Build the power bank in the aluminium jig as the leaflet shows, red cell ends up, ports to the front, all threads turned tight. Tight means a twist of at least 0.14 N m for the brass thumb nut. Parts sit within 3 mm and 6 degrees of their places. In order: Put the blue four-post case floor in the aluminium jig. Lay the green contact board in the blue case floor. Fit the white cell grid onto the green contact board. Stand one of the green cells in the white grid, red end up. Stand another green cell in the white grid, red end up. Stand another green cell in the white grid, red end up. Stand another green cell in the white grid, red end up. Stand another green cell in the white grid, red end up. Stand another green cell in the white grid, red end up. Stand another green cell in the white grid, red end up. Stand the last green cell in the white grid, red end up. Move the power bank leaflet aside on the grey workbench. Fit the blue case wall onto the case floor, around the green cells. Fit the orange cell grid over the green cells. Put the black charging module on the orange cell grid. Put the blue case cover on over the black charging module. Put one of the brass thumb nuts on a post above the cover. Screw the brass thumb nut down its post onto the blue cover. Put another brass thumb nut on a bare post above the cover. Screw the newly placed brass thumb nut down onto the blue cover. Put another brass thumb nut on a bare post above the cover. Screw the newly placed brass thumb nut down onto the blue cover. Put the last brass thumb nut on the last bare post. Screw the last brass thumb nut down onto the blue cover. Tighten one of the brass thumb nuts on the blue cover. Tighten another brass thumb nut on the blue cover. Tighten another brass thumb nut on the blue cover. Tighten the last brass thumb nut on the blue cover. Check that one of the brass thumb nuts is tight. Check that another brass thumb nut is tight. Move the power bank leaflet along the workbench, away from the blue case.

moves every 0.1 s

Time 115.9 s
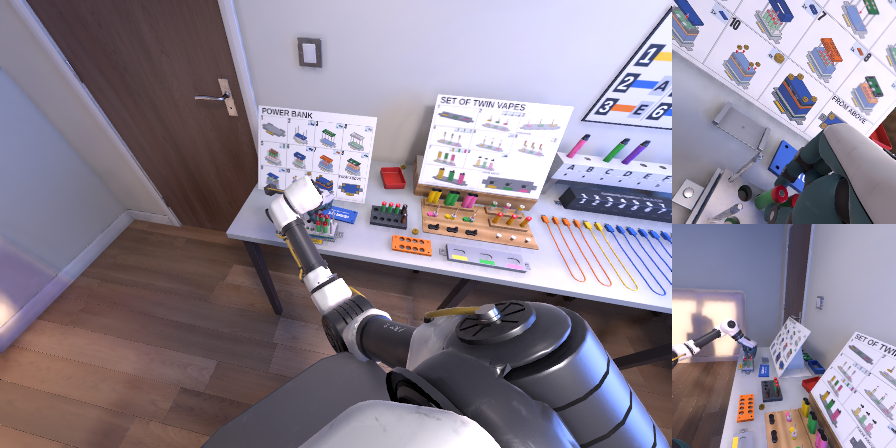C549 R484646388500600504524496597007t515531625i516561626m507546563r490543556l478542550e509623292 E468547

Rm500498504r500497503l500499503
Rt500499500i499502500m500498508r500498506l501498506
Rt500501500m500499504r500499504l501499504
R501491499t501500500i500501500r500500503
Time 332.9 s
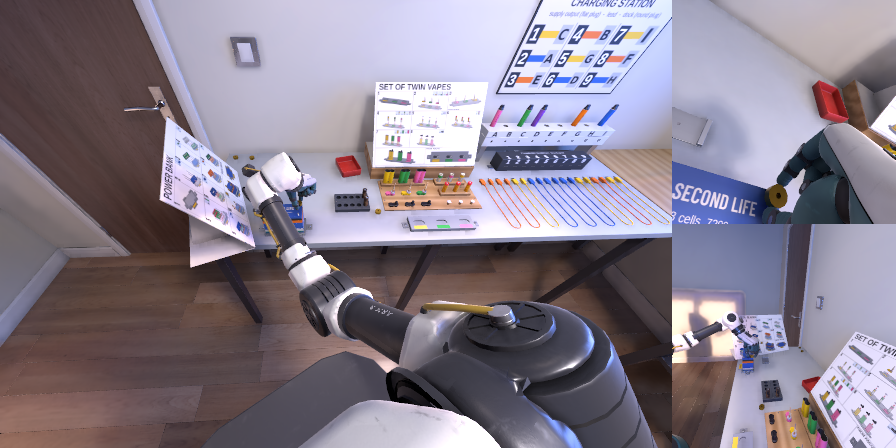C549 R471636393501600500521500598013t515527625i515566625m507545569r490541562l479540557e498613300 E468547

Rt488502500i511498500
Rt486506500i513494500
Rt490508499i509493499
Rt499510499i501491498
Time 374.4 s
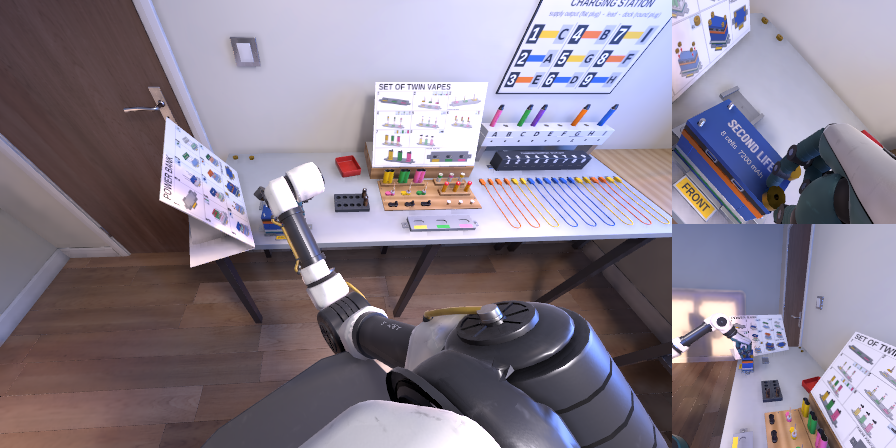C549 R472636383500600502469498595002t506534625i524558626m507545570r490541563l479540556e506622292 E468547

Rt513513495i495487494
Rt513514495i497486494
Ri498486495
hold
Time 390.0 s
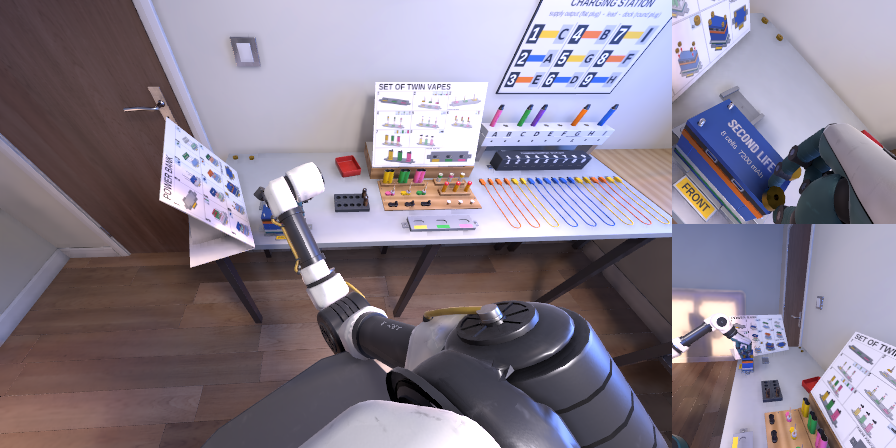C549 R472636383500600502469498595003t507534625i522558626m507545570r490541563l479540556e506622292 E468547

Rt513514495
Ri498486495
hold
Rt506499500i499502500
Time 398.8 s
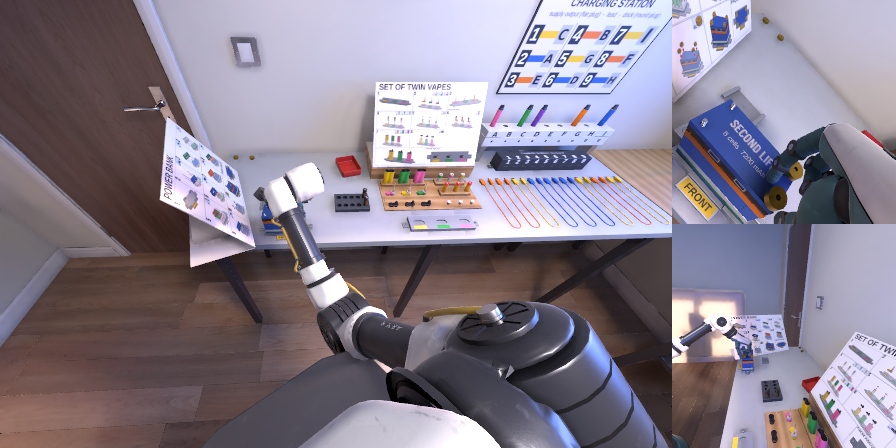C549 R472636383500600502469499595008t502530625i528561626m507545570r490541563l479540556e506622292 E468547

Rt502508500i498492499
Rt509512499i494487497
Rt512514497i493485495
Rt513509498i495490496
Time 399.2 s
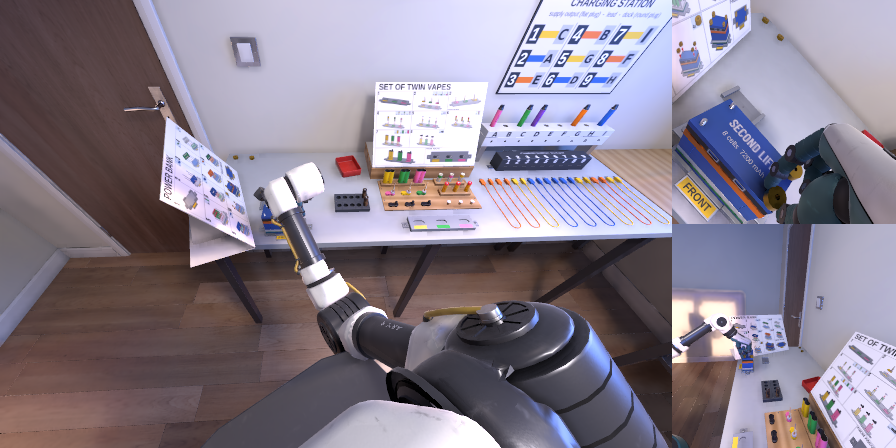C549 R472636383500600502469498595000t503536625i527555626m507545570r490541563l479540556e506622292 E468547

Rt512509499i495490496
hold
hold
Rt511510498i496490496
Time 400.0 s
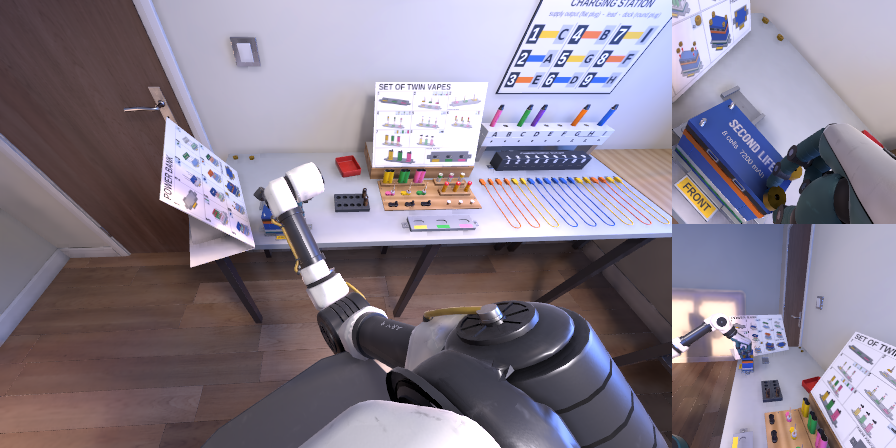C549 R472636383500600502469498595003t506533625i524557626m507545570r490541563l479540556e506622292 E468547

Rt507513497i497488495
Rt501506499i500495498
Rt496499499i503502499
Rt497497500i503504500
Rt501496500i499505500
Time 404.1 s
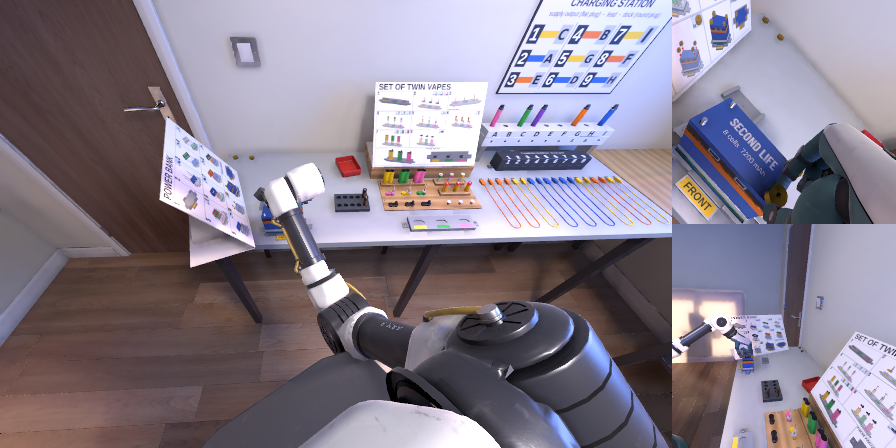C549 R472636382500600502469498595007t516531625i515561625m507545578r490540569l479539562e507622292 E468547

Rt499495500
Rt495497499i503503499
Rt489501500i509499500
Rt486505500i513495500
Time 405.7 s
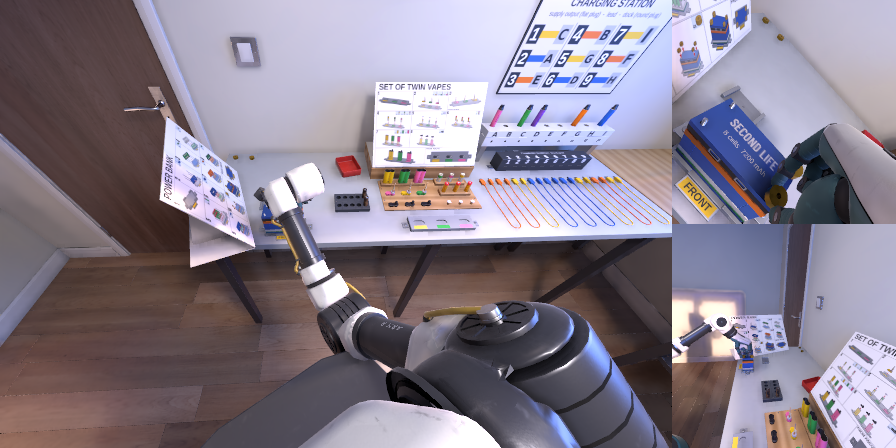C549 R472636382500600502469498595006t511532625i520561625m507545578r490540569l479539562e507622292 E468547

hold
Rt504500500i498501500
Rt502497500i498504500
Rt501495500i498505500
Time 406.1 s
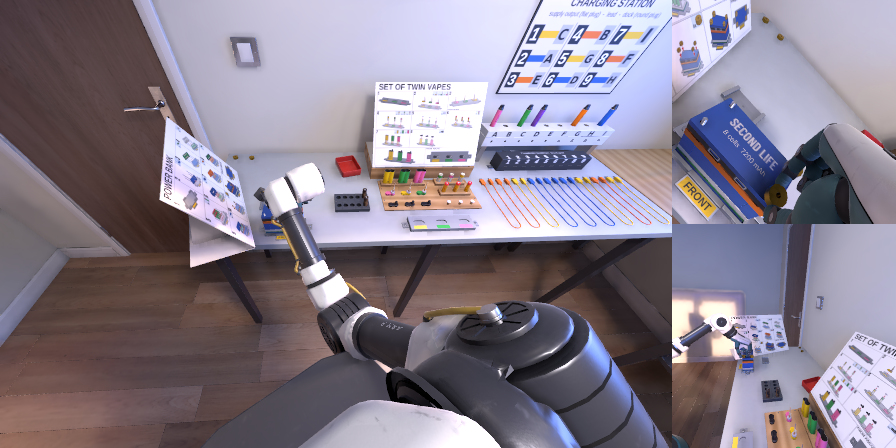C549 R472636382500600502469499595010t516530625i516563625m507545578r490540569l479539562e507622292 E468547

Rt498497499i501503499
Rt491499500i507501500
Rt486504500i512496500
Rt486507500i513493500
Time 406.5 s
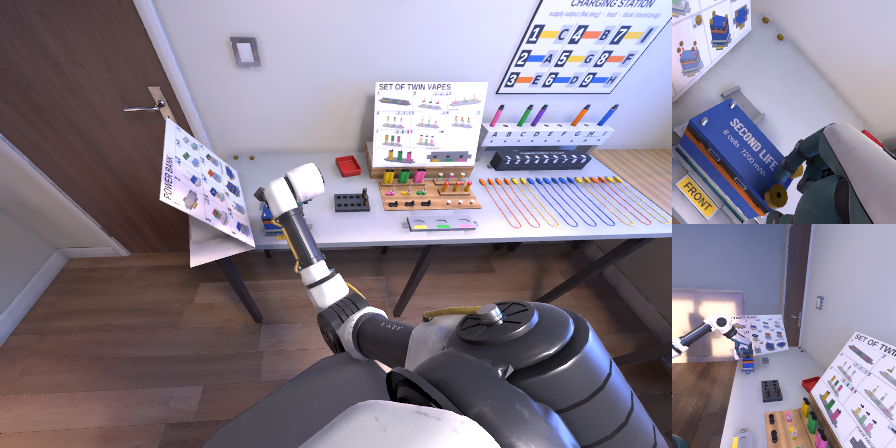C549 R472636382500600502469499595013t508527625i522565625m507545578r490540569l479539562e507622292 E468547

Rt493508499i507492499
Rt503511499i500490498
Rt510514498i494487496
Rt512514498i493486496
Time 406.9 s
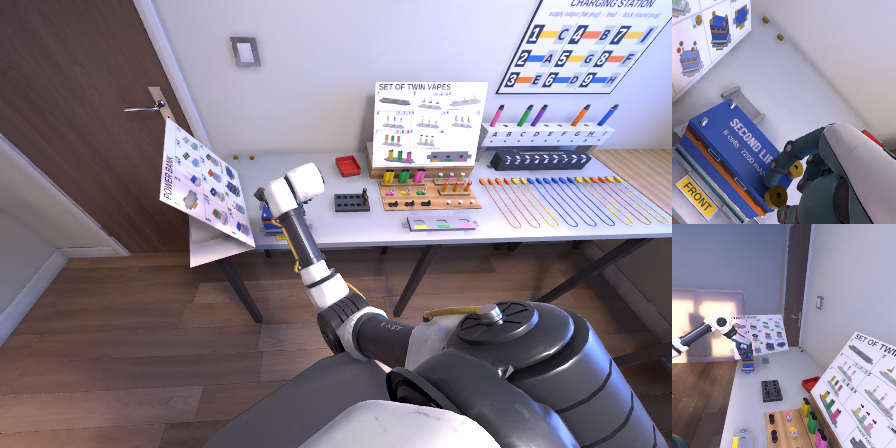C549 R472636382500600502469498595000t503537624i528556624m507545578r490540569l479539562e507622292 E468547

Rt512508499i494490496
Rt512508499i494490496
Rt512509497i494490495
Rt513511497
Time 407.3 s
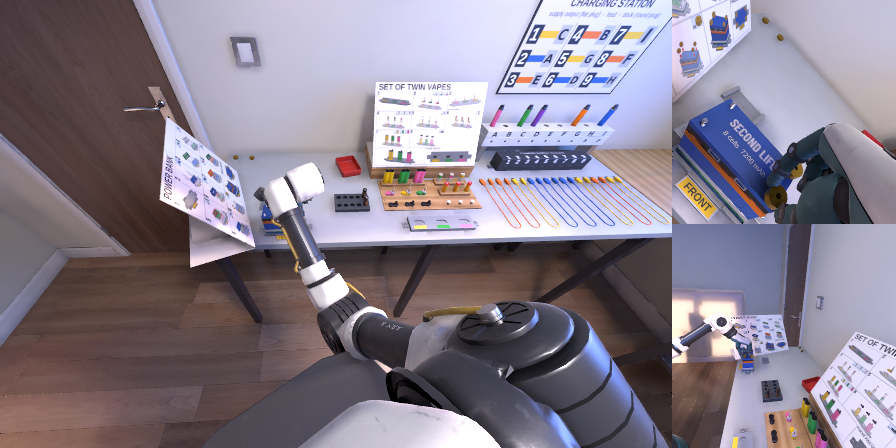C549 R472636382500600502469498595001t505535625i525557625m507545578r490540569l479539562e507622292 E468547

Rt513512496i495489495
Rt513513495
Rt512515495i496487495
hold
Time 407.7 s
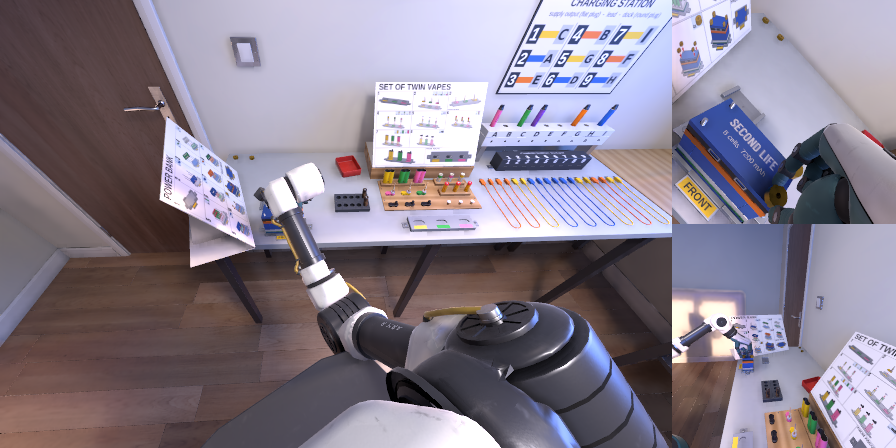C549 R472636382500600502469498595007t511532625i519561625m507545578r490540569l479539562e507622292 E468547

Rt509516495
Rt503498500i498502500
Rt502495499i498505499
Rt500495499
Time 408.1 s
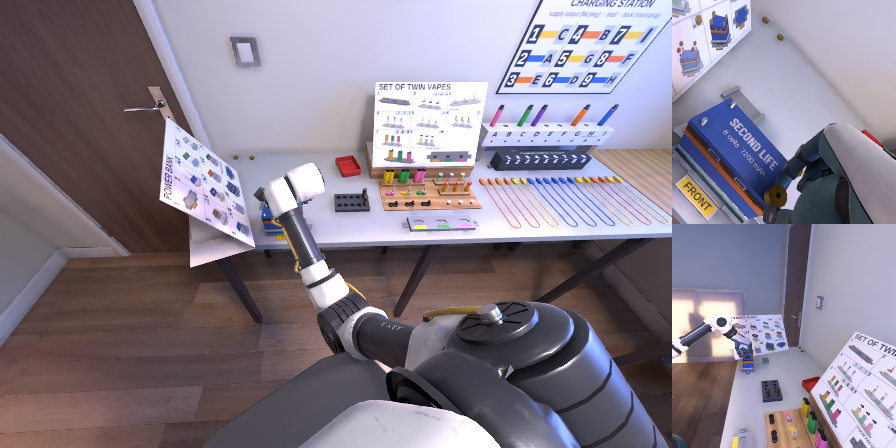C549 R472636382500600502469499595010t516529625i516563625m507545578r490540569l479539562e507622292 E468547

Rt494498500i504503500
Rt488502500i510499500
Rt486506500i514494500
Rt489508500i510492500
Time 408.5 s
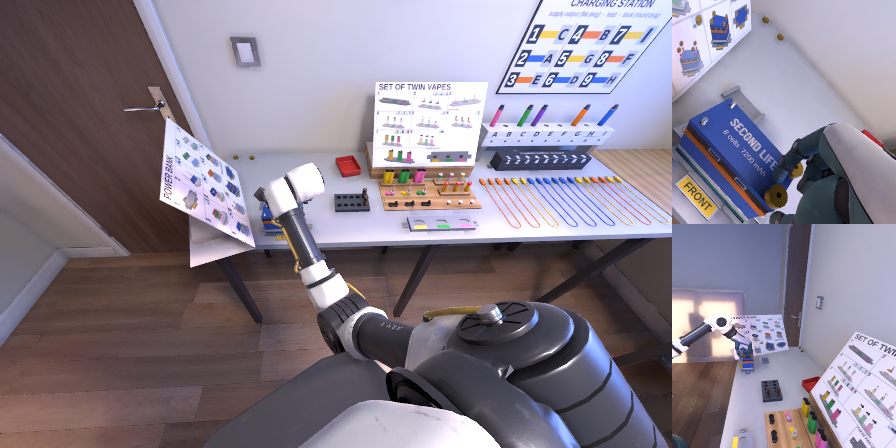C549 R472636382500600502469499595011t505529624i525564625m507545578r490540569l479539562e507622292 E468547

Rt498509500i503491499
Rt507513499i495488497
Rt512515498i493486495
Rt513509499i494489496
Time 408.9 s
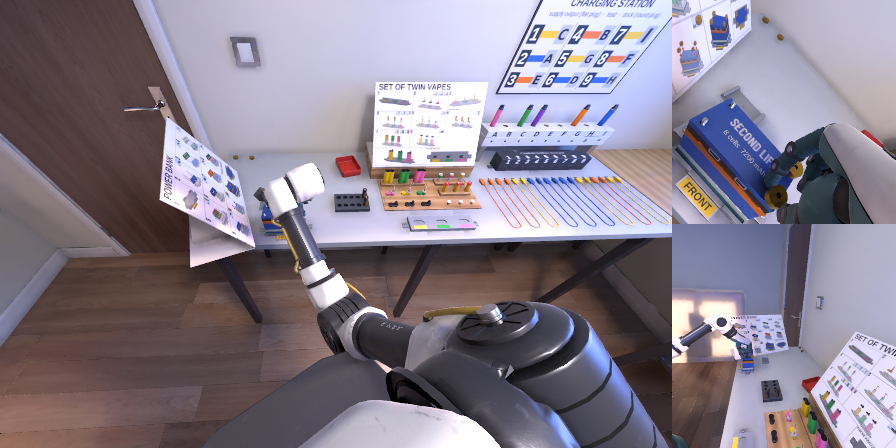C549 R472636382500600502469499595000t503537625i527557624m507545578r490540569l479539562e507622292 E468547

Ri495490496
Rt513509498i495490496
Rt512510497i494489495
Rt513511496
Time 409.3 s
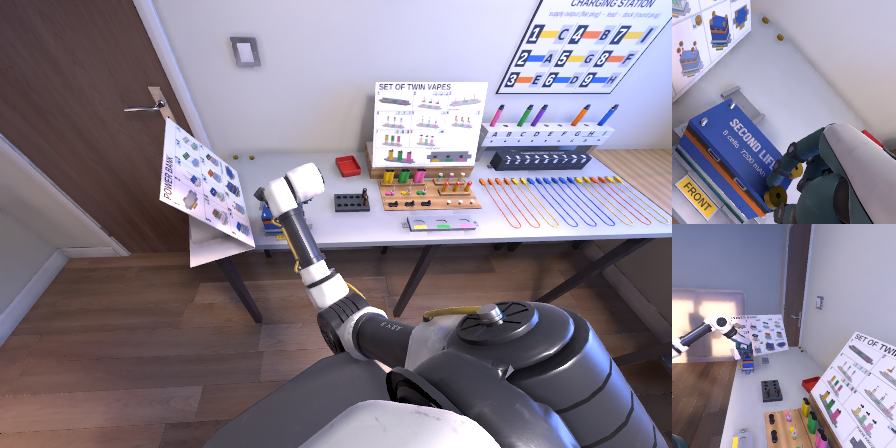C549 R472636382500600502469498595002t506534625i524558625m507545578r490540569l479539562e507622292 E468547

Rt513513495i495488494
Ri496487495
Rt511515495
hold
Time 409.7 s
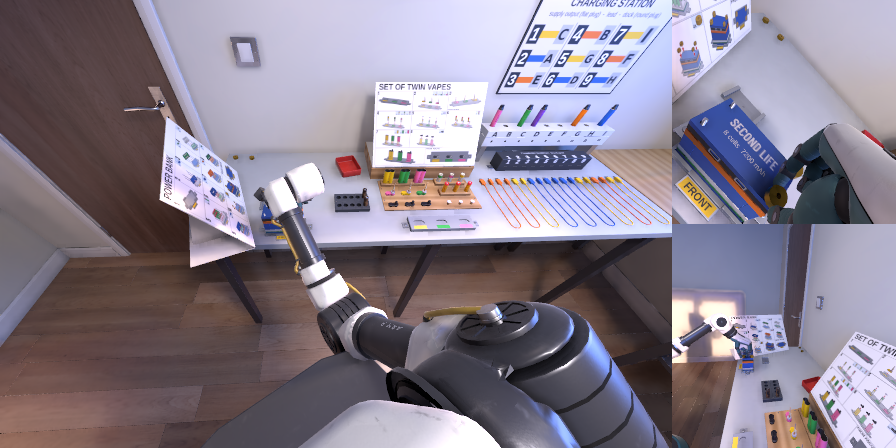C549 R472636382500600502469498595007t512531625i518561625m507545578r490540569l479539562e507622292 E468547

Rt504499500i498501500
Rt502496499i498504499
Rt501495499i498505499
Rt497497499i502503499
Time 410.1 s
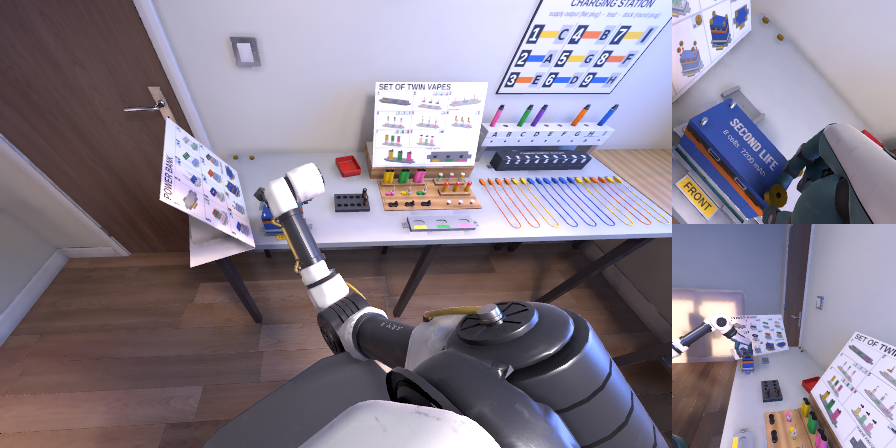C549 R472636382500600502469498595012t516528624i515565624m507545578r490540569l479539562e507622292 E468547

Rt490500500i508500500
Rt486505500i513496500
Rt487507500i512493500
Rt495509500i506492500
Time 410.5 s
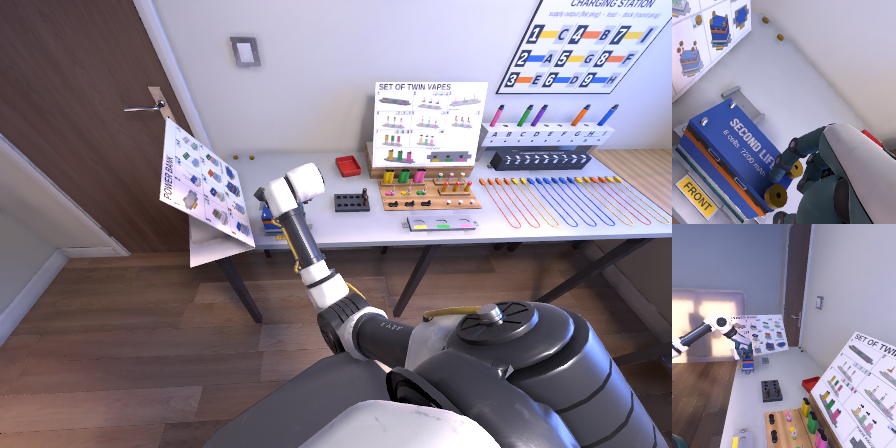C549 R472636382500600502469499595009t502530624i528562624m507545578r490540569l479539562e507622292 E468547

Rt504511499i498489498
Rt511514499i493486496
Rt513509499i493489496
hold
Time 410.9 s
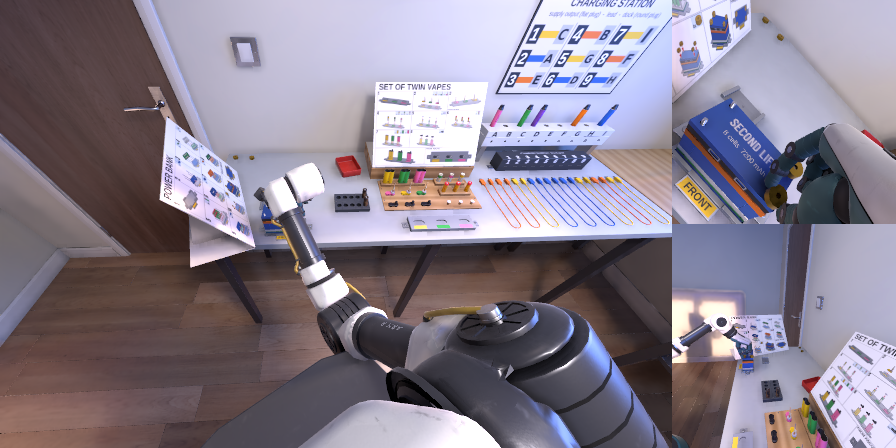C549 R472636382500600502469498595000t504536625i527557625m507545578r490540569l479539562e507622292 E468547

Rt512509498
Rt512510497i495489495
Rt513511497i495489495
Rt513512496i495489495
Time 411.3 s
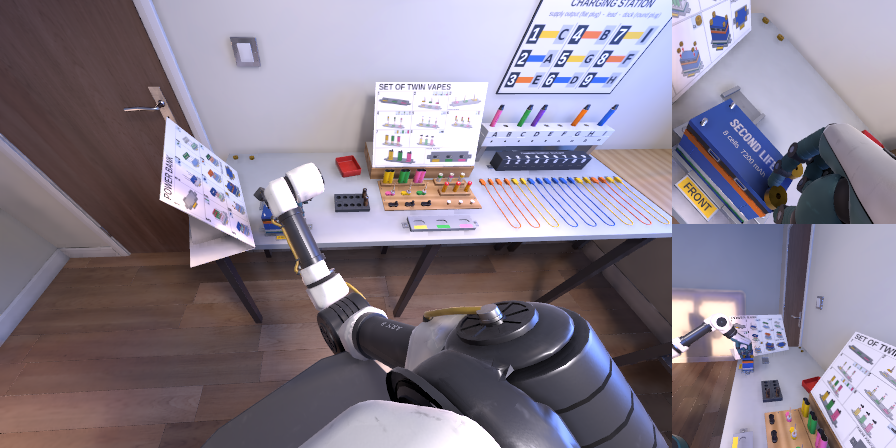C549 R472636382500600502469498595003t506534625i523559625m507545578r490540569l479539562e507622292 E468547

Rt512514495i495488494
Rt512515494
hold
Rt504499500i497501500
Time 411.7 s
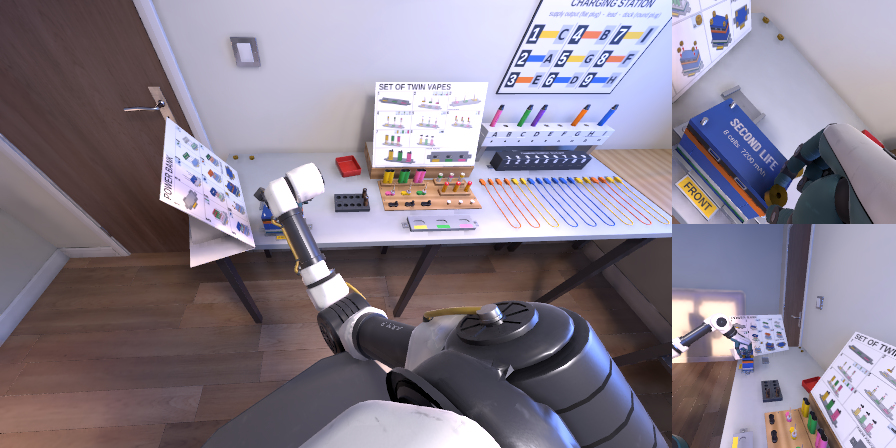C549 R472636382500600502469499595007t514531624i517561624m507545578r490540569l479539562e507622292 E468547

Rt502497500i498503500
Rt501495500i498505500
Rt499497500i500503500
Rt493499500i506501500
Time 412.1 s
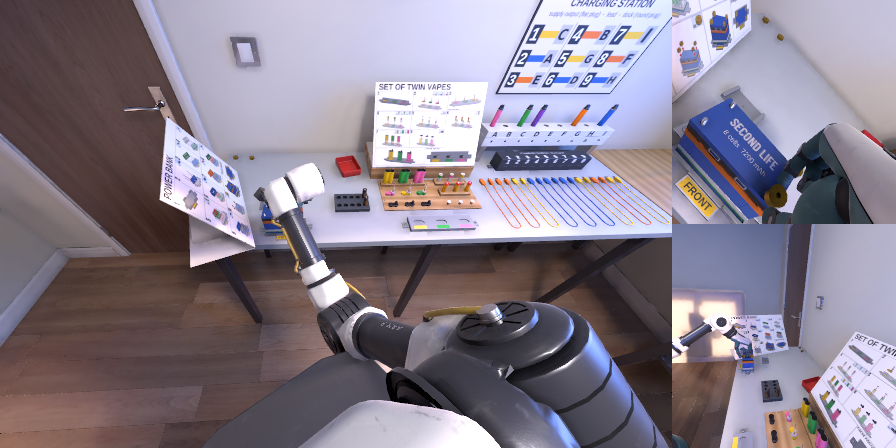C549 R472636382500600502469498595014t516527624i515566625m507545578r490540569l479539562e507622292 E468547

Rt488503500i512497500
Rt486507500i514494500
Rt491508500i509493500
Rt500510499i501491498
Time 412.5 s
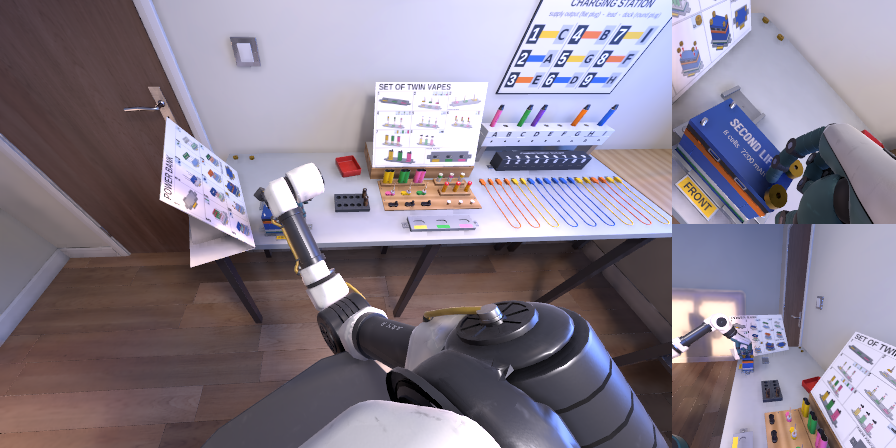C549 R472636382500600502469499595006t501532625i530561625m507545578r490540569l479539562e507622292 E468547

Rt509513498i494487496
Rt512514497i492485495
Rt513508499i494490497
hold
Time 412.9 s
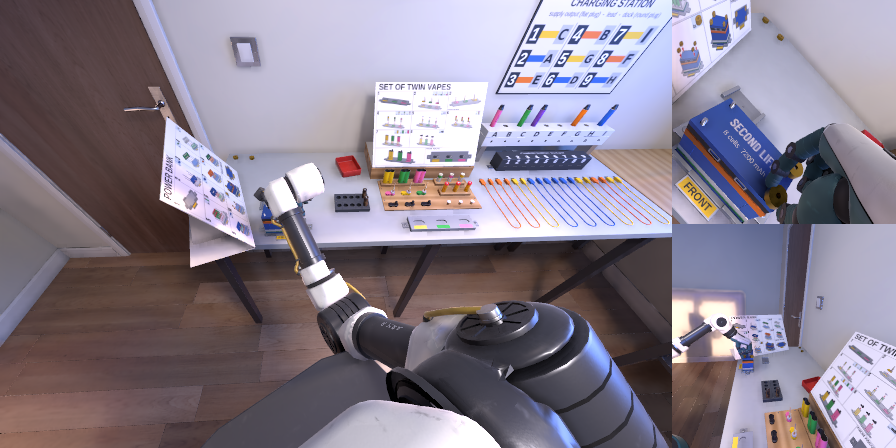C549 R472636382500600502469498595000t504536624i526557625m507545578r490540569l479539562e507622292 E468547

Rt513509498i495490495
Rt512511497i494489495
Rt512512496i494489494
Rt512513495
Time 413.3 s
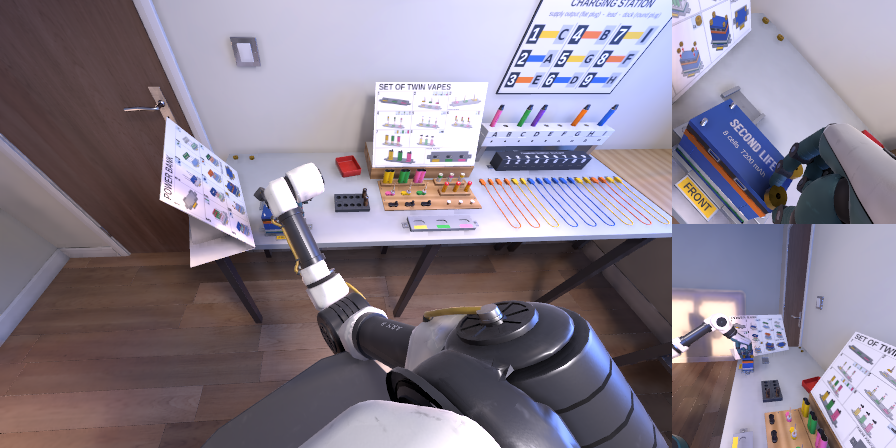C549 R472636382500600502469498595005t507533625i521560625m507545578r490540569l479539562e507622292 E468547

Rt512515495i497487495
Ri498486495
Rt510516495
Rt504499500i498502500
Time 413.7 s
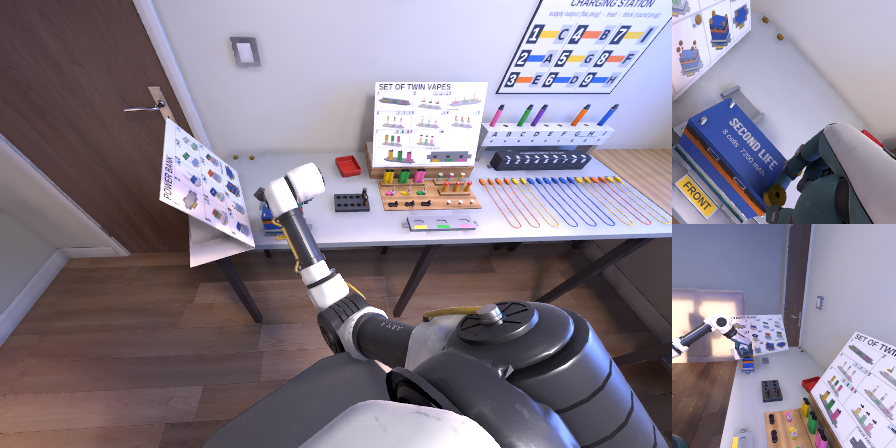C549 R472636382500600502469499595007t514531625i516561625m507545578r490540569l479539562e506622292 E468547

Rt503496500i499505500
Rt501495500
Rt496497499i503503499
Rt489501500i509499500
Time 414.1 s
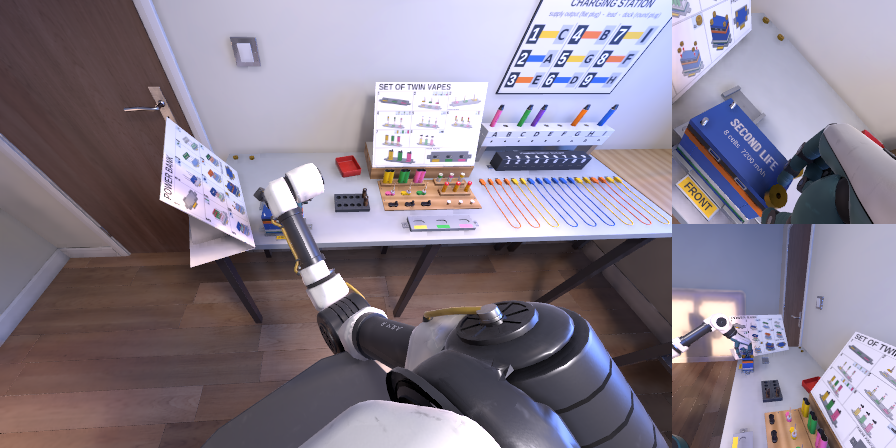C549 R472636382500600502469499595014t515527625i516566625m507545578r490540569l479539562e507622292 E468547

Rt485505500i513495500
Rt488507500i512493500
Rt497509499i505492499
Rt506513499i497489498
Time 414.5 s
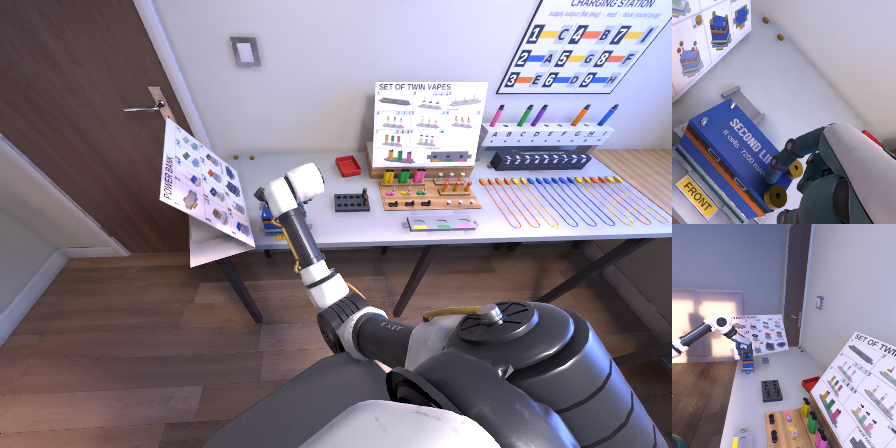C549 R472636382500600502469499595007t500531625i529561625m507545578r490540569l479539562e507622292 E468547

Rt512515498i493486496
Rt513509499
Ri494489496
Rt513509498i494489495
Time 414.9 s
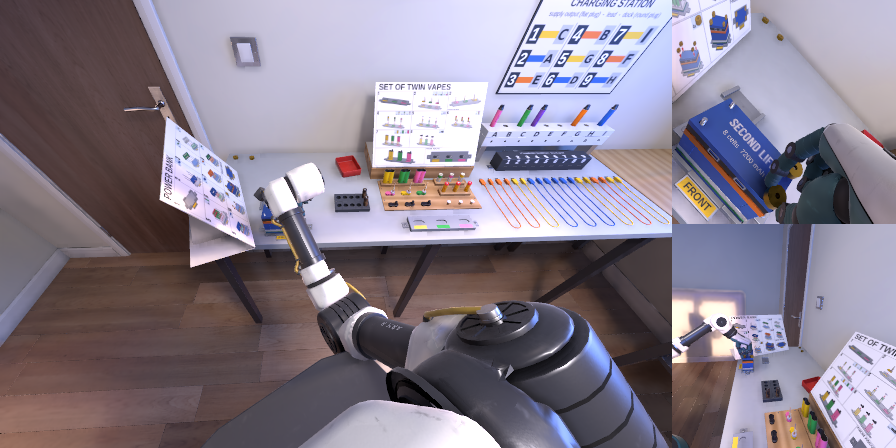C549 R472636382500600502469498595001t505535625i527557625m507545578r490540569l479539562e507622292 E468547

Rt512510497i494489495
Rt511512496i494488494
Rt511513495
Rt511515494i496487494
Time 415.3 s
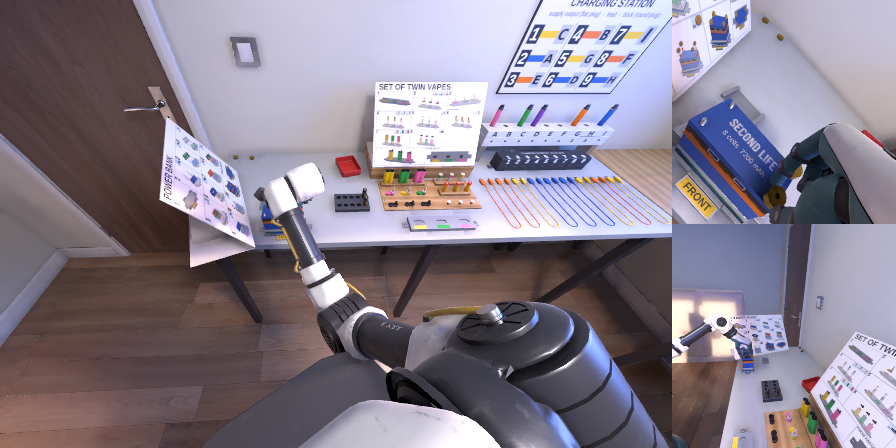C549 R472636382500600502469498595006t510532625i521560625m507545578r490540569l479539562e507622292 E468547

Ri497486494
Ri498486495
Rt503500500i498501500
Rt501497500i500504500
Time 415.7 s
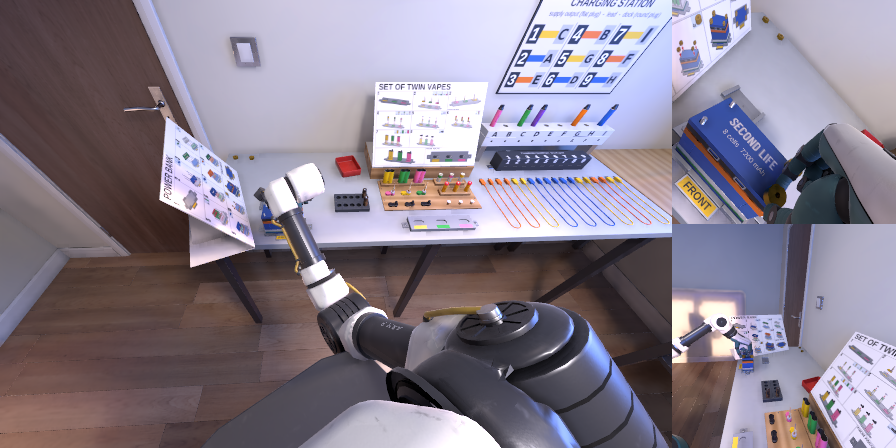C549 R472636382500600502469499595007t516531625i516561625m507545578r490540569l479539562e506622292 E468547

Rt500495500i499505500
Rt498497500i502504500
Rt492499500i507501500
Rt486504500i512496500
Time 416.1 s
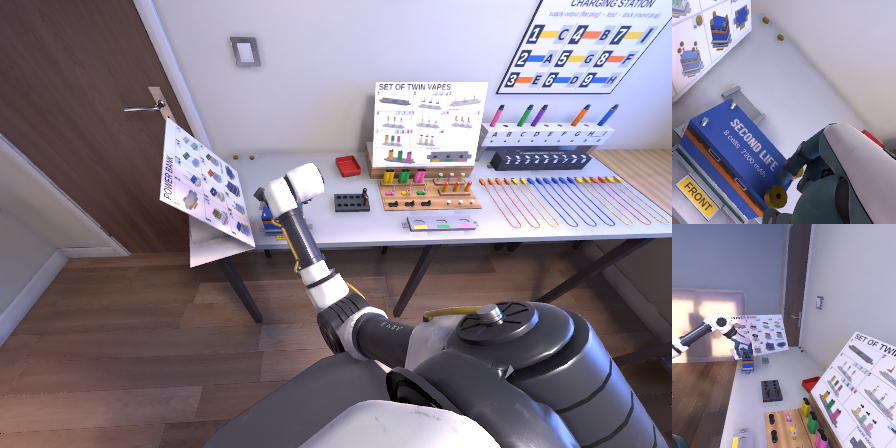C549 R472636382500600502469498595014t515527625i516566625m507545578r490540569l479539562e507622292 E468547

Rt486507500i513493500
Rt492508499i507492499
Rt502511499i499490498
Rt510514498i493487496
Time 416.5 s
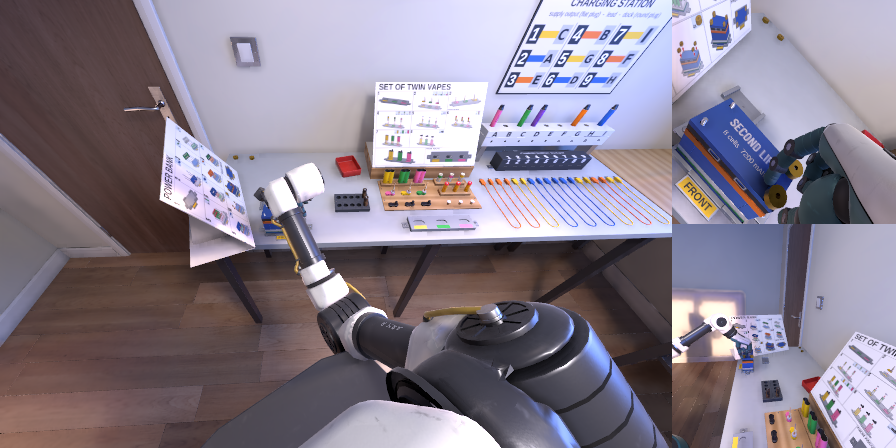C549 R472636382500600502469498595001t501535624i529557624m507545578r490540569l479539562e507622292 E468547

Rt512514498i493486496
Rt513508499i495490497
Ri495490496
Rt513509498i495490495
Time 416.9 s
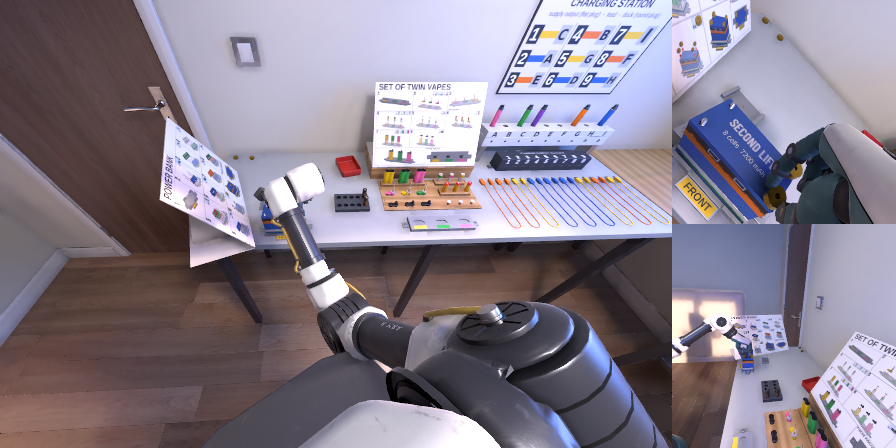C549 R472636383500600502469498595000t505536625i526557625m507545578r490540569l479539562e507622292 E468547

Rt512510496i494489494
Rt513512495
Ri495488494
Rt512515495
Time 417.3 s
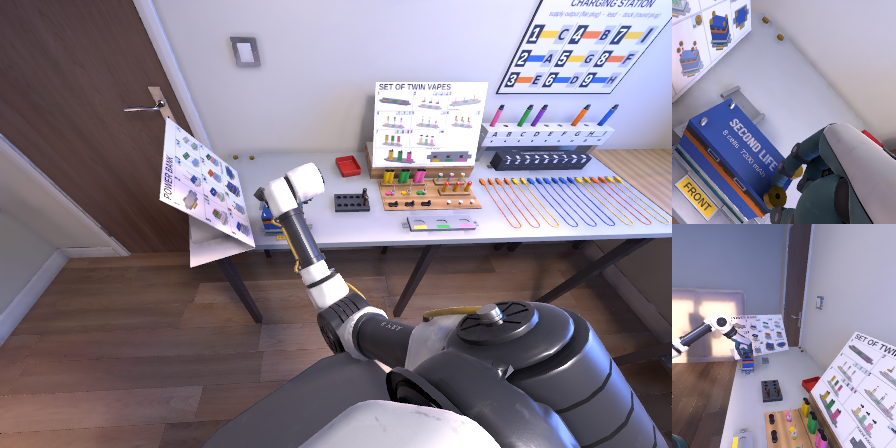C549 R472636382500600502469499595006t510532624i520560625m507545578r490540569l479539562e507622292 E468547

Ri498486495
Ri500486495
Rt503498499i498503500
Rt502496499i498505500
